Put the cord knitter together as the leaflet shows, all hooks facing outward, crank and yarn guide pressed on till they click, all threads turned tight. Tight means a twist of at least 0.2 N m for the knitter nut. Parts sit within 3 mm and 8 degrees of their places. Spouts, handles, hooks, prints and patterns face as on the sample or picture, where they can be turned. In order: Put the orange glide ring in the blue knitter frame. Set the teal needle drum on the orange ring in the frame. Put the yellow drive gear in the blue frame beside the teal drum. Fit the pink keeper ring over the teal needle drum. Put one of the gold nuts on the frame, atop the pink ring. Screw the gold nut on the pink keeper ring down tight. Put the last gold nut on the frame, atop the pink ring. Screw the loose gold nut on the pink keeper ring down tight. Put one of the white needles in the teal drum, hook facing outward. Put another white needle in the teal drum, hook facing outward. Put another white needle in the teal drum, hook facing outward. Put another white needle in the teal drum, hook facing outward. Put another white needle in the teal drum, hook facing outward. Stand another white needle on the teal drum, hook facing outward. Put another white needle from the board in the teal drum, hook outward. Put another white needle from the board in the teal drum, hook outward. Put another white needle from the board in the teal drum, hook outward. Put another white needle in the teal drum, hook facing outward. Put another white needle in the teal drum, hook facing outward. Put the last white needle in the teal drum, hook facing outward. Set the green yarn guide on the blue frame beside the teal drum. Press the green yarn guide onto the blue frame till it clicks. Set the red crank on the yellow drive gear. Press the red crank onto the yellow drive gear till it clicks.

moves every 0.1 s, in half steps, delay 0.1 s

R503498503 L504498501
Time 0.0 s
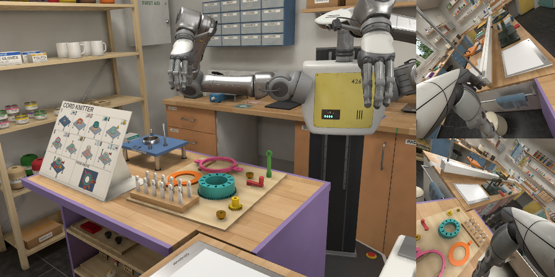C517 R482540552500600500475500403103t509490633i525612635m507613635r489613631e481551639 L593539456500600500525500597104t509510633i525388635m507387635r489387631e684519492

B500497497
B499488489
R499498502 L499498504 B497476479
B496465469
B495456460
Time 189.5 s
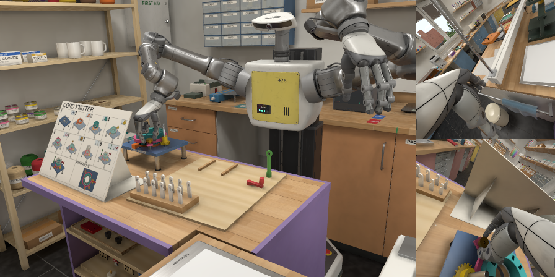C517 R440596580500600500419500442015t515527634i516571635m507547580r489544571e439512674 L582539442500600500485500599104t509510633i525388635m507387635r489387631e650525508

Ri500495500
R500498503i500499500
Rt501512497i502488496m500500499r500500499
Rt503529491i505473488m500500497r500500497
Rt505541483i508461479m500500496
Rt503533488i506468485r500500497
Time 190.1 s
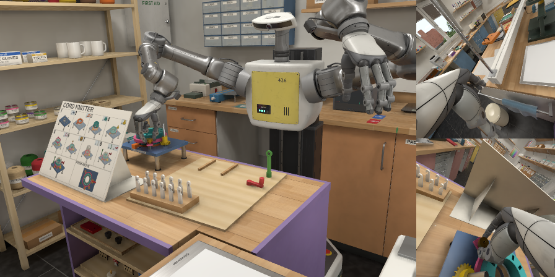C517 R440596580500600500419500442010t515530633i517566635m507547579r489544570e439512674 L582539442500600500485500599104t509510633i525388635m507387635r489387631e650525508

Rt503532487i506468484m500500497r500500497
Rt503532487m500500497r500500497
Rt503532487m500500497r500500497
Rt503532487m500500497r500501497
Rt503532487m500500497r500501497
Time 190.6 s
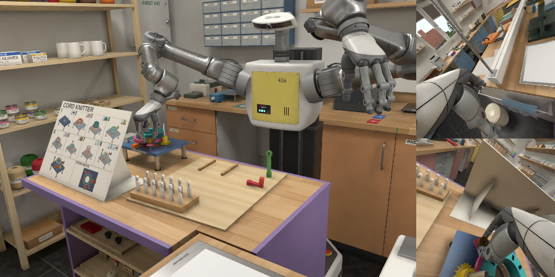C517 R440596580500600500419500442009t515531633i517566635m507547574r489544565e439512674 L582539442500600500485500599104t509510633i525388635m507387635r489387631e650525508

Rt503532487m500500497r500501497
R501496501t503532487m500500497
Rt503532487m500501498r500501498
Rt503532487m500501498
Rt503532487m499501499r499501499
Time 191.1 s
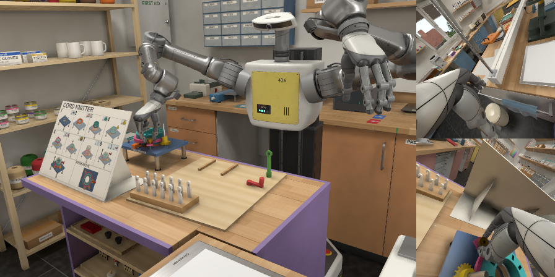C517 R440596580500600500419500442010t515531634i517566635m507548569r489546561e439512674 L582539442500600500485500599104t509510633i525388635m507387635r489387631e650525508

Rt503532487
R501496501500502500500t503532487
R501496501500512500500t503532487e502490480
R501496501500522500500t503532487
R501498501500532500500t503532487
R501498501500540500500t504535486i507466483
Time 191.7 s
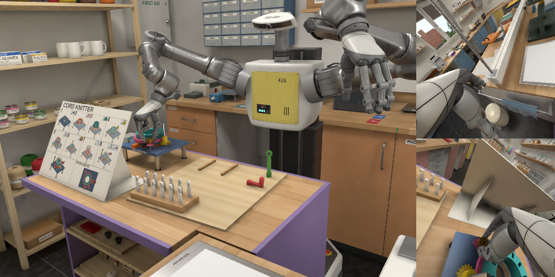C517 R440596580500600500414500449010t515531634i517566635m507548568r488546560e439510671 L582538442500600500485500599104t509510633i525388635m507387635r489387631e650525508

R501496501501542501500t504539482i508462479
R501498501501542501500t505543479i509458475
R501498501500536500500t505545477i509457473
R501498501500528500500t505544478
R500498500500516500500t505544478i509456473
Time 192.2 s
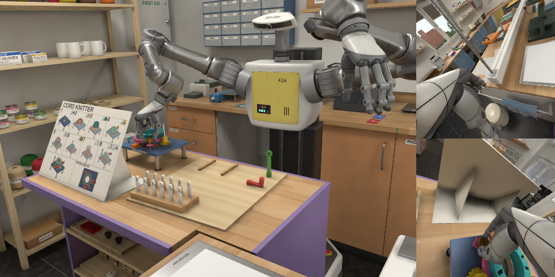C517 R440596581500600499402500482009t515531633i517566635m507548568r488546560e439509661 L582539442500600500485500599104t509510633i525388635m506387635r489387631e650525508

Rt505543478
Rt505544478
Rt505544478
R500498500500502500500t505543478
R500498500500510500500t505543478
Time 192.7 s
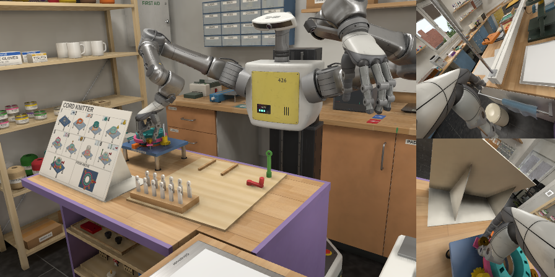C517 R440596581500600500401500489009t516532633i517566635m507548568r488546560e439509658 L582538442500600500485500599104t509510633i525388635m507387635r489387631e650525508

R500498500500520500500t505544478e505494472
R500496500500532500500t505543478
R501496499500538500500t505543478
R500498500500540500500t505543478
R500498500500540500500t505543478
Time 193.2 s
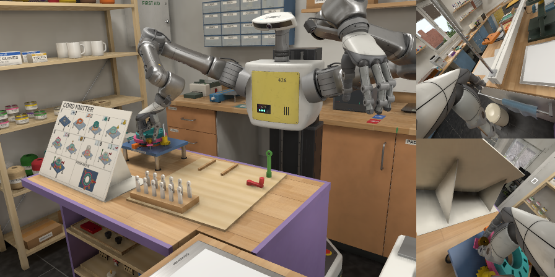C517 R440596581500600500401500514009t516532633i517566635m507548568r488546560e440508652 L582539442500600500485500599104t509510633i525388635m507387635r489387631e650525508

R500496500500536500500t505543478
R500496500500528500500t505543478
R500498500500516500500t505543478
Rt505543478
Rt505543479
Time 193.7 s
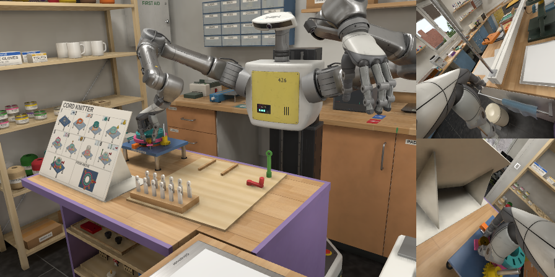C517 R440596581500600500407500538009t516532633i517567635m507548568r488546560e441509646 L582539442500600500485500599104t509510633i525388635m506387635r489387631e650525508

Rt505543479
Rt505543479
R500496500500508500500t505543478
R500496500500516500500t505543478
R499498499500512500500t505543478
Rt505543479
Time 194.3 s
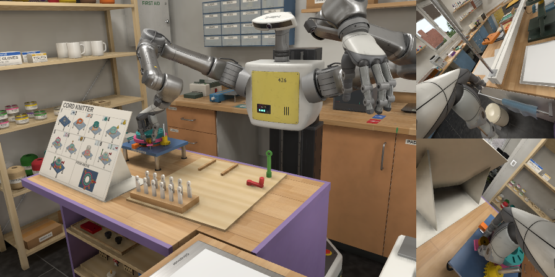C517 R440596581500600500410500544009t516532633i517567635m507548568r488546560e441509644 L582539442500600500485500599104t509510633i525388635m506387635r489387631e650525508

R500496500t505543479
Rt505543478
Rt503533486i507464482
Rt501512497i502487496
Rt500499500i500501500
hold
R500498500
Rt500500499i500500499
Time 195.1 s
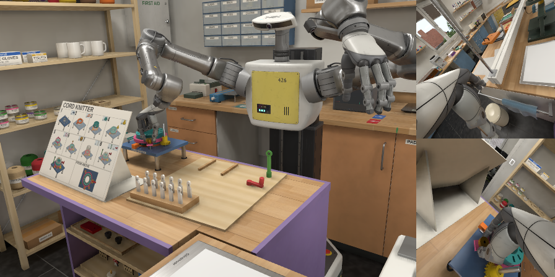C517 R440596580500600500410500545012t515530634i517569635m507548568r488546560e441509644 L582539442500600500485500599104t509510633i525388635m506387635r489387631e650525508

Rt500498500i501502500
Rt499496500i500503500
Ri500503500
Rt500499500m500499504r500498504
Rm500498507r500499506
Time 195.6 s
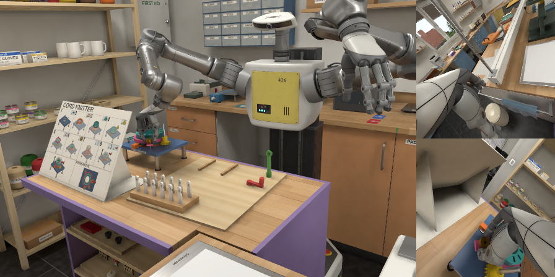C517 R440596580500600500410500545018t515526633i517572635m507548568r488546560e441509644 L582539442500600500485500599104t509510633i525388635m506387635r489387631e650525508

Rt500501501m500498508r501499506
Rm500500506r501499506
R500498503500490500500i499500501m500501504r500499505
R500498503500474500500i499500500m500500503r500499504
R500498503499450499500m500500502e499492534
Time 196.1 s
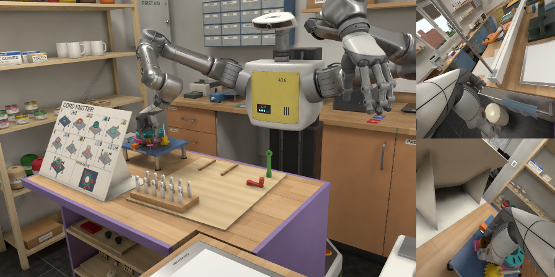C517 R440596580500600500408500540017t515527634i517574636m507547578r489544570e441509644 L582539442500600500485500599104t509510633i525388635m507387635r489387631e650525508

R501498501499428499500m500501502
R502498504500416500500
R500498503499418501500
R500498503497430500500
R500500503499446499500
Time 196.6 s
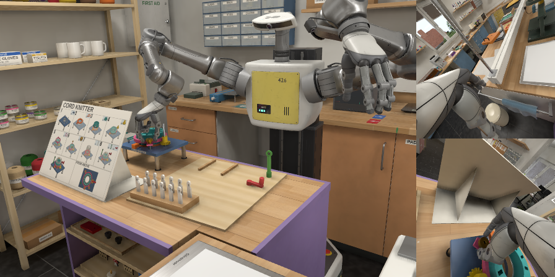C517 R440596580500600500404500474017t515527634i516574635m507547580r489543571e439509660 L582538442500600500485500599104t509510633i525388635m507387635r489387631e650525508

R500500503499470499500
hold
R500498500500498500500
R501498501
hold
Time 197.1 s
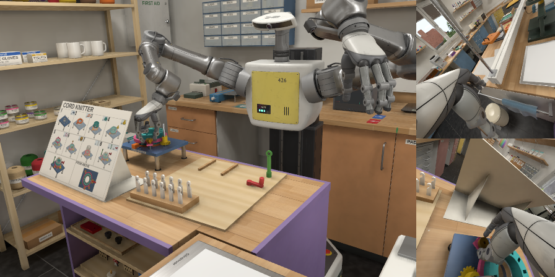C517 R440596580500600500411500455017t515527634i516574635m507547580r489543571e439511669 L582539442500600500485500599104t509510633i525388635m507387635r489387631e650525508

Rt500502500
Rt501505500i500496500
Rt501505500
Rt500500499i500496500
Rt500499499i500496500
Ri500496500
Ri500496500
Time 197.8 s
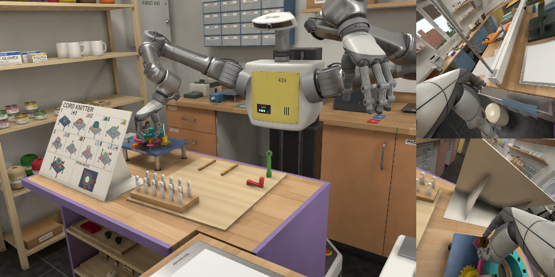C517 R440596580500600500410500455014t515528634i517569635m507547580r489543571e439511669 L582539442500600500485500599104t509510633i525388635m506387635r489387631e650525508

Rt501508499i501493498
Rt502527492i504476490m500500497r500500497
Rt505542482i508461479
Rt506546477i509458474m500500496r500500497
Rt506546477i509457474m500500497r500500497
Rt506546477i509457474m500500497r500500497
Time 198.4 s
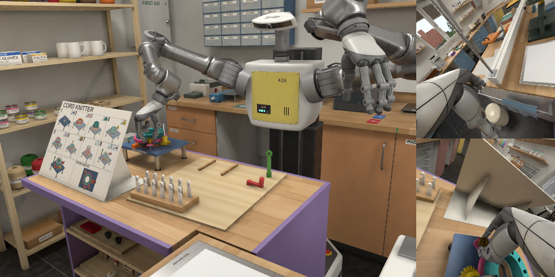C517 R440596580500600500410500455009t515531633i517566635m507547577r489543568e439511669 L582539442500600500485500599104t509510633i525388635m507387635r489387631e650525508

Rt506545477m500500497r500500497
Rt506545477m500500497r500501497
Rt504535485i506465482r500500498
Rt501513497i502487496m500500501r500500501
Rt500499500i500501500m500500502
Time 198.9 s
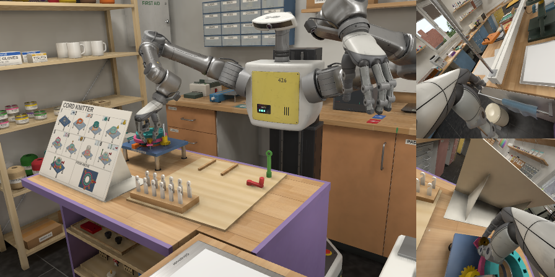C517 R440596580500600500410500456009t515531633i518566635m507548572r489544564e439511669 L582539442500600500485500599104t509510633i525388635m507387635r489387631e650525508

hold
Ri500501500
Rt500500499
Rt500499500i500502500
Rt500497500i500504500
hold
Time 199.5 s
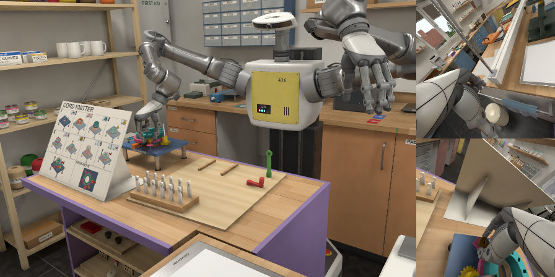C517 R440596580500600500410500456014t515528634i518569635m507548574r489544565e439511669 L582539442500600500485500599104t509510633i525388635m507387635r489387631e650525508

Ri500501500r500500501
Rt500501500i499501500m500500502r500500503
Rm500499504r500500504
Rr500500504
R501498501499504501500i499501500m500500502r500500503
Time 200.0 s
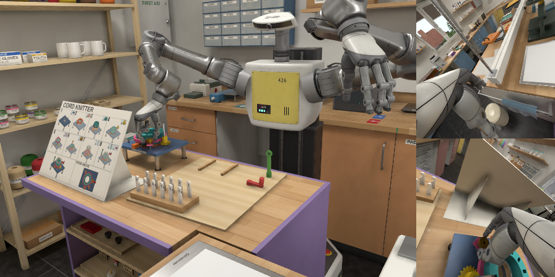C517 R440596580500600500410500456016t515527634i517573635m507547577r489544569e439511669 L582539442500600500485500599104t509510633i525388635m507387635r489387631e650525508

R501498501499512501500m500500502e502492483
R501498501499524499500
R500498503500532500500
R500498503500522500500
hold
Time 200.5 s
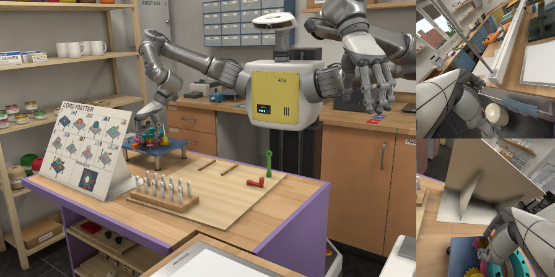C517 R440596580500600500404500472017t515527634i516574635m507546580r489544571e439509664 L582539442500600500485500599104t509510633i525388635m506387635r489387631e650525508

hold
hold
Ri500499500
Rt501504500i500496500
hold
Ri500495500
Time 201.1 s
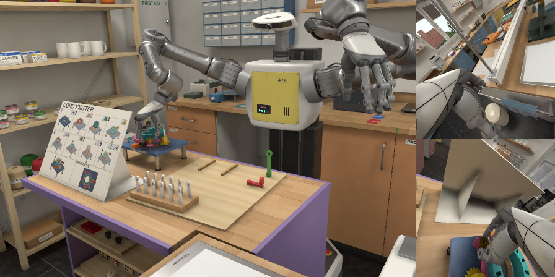C517 R440596580500600499404500473015t515528634i516573635m507546580r489544571e439509663 L582539442500600500485500599104t509510633i525388635m507387635r489387631e650525508

Rt500498500i500496500
Ri500495500
Rt500500501i500499500
Rt502519496i503483494m500500499r500500499
Rt504537486i506467484m500500497r500500497
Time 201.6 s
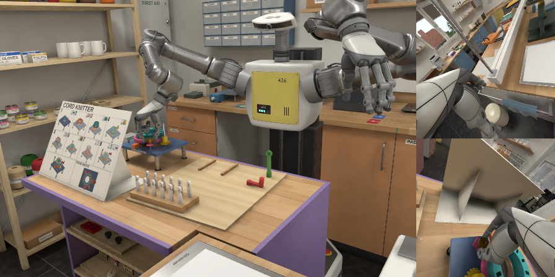C517 R440596580500600499404500473012t515528634i517567636m507547580r489544571e439509663 L582539442500600500485500599104t509510633i525388635m507387635r489387631e650525508

Rt506547476i509457473m500500496
Rt506545477r500500497
Rt506546476i509456473m500500497r500500497
Rt506545476m500500497r500500497
Rt506545477m500500497r500501497
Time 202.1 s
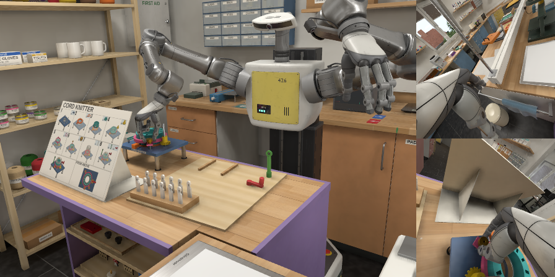C517 R440596581500600500404500473008t516532634i517566635m507547575r489544566e439509663 L582539442500600500485500599104t509510633i525388635m507387635r489387631e650525508

Rt506545477m500500497r500501497
R499498501500502500500t506544477m500500497r500501497
R499498501500512500500t506545477m500500497r500501497
R499498501500522500500t506545477m500501497
R499498501501528501500t506545477r500501499
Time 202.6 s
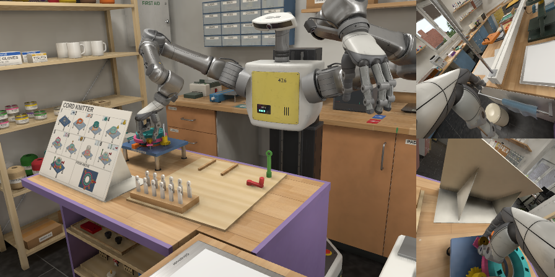C517 R440596581500600500402500479008t516532634i517566635m507547570r489545561e439509662 L582538442500600500485500599104t509510633i525388635m507387635r489387631e650525508

R500496503501528501500t506545477m500501498r500501499
R501496501500518500500t506545477
Rt506545477
Rt506544477
R499498501t506544477
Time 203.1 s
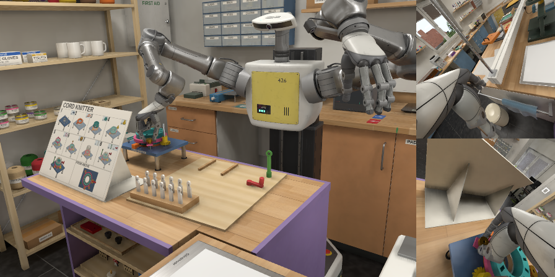C517 R440596581500600500400500494008t516532634i517567635m507548567r489546560e440509657 L582539442500600500485500599104t509510633i525388635m507387635r489387631e650525508

Rt506544477
R500496503500510500500t506545477
R500498503500518500500t506545477
R500498500500522500500t506544477
R500496503500522500500t506545477e505494474
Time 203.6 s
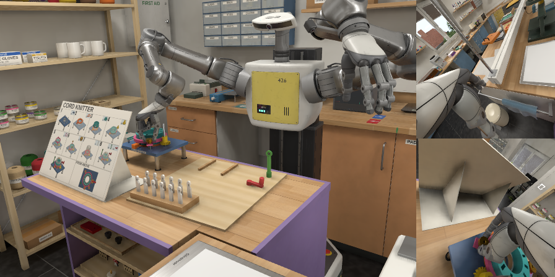C517 R440596581500600500400500502009t516532634i517566635m507548567r489546560e440509655 L582539442500600500485500599104t509510633i525388635m507387635r489387631e650525508

R500498503500514500500t506545477
Rt506545477
Rt506544477
Rt505544477
R499496501500502500500t505545477
R500496503500510500500t505545477
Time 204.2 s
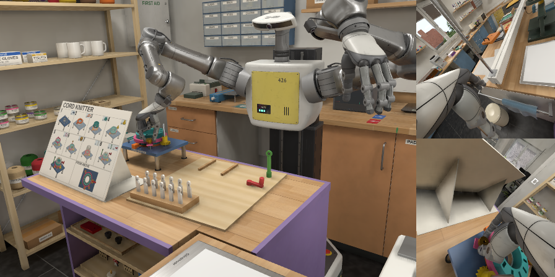C517 R440596581500600500401500510009t516532634i517566635m507548567r489546560e440508652 L582539442500600500485500599104t509510633i525388635m506387635r489387631e650525508

R500498503500518500500t505545476
R500498503500522500500t505545477
R501496501500522500500t505545477
R501498501500514500500t505545477
R499498501500506500500t505544477
